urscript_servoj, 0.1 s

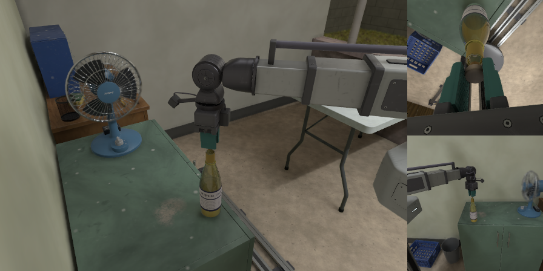R joints -45 88 80 0 -90 0, 450 403 260, 0 0 -100, 71 -70 0, 21. Torso joints 773. Camera -61 698 650, 74 -40 -53, -49 -87 -2
servoj([-0.7905, 0.088, 0.080, -0.0021, -1.5693, -0.0061])
rq_move(199)
set_torso([0.773])

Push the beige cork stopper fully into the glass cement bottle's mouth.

rq_move(221)
set_torso([0.763])
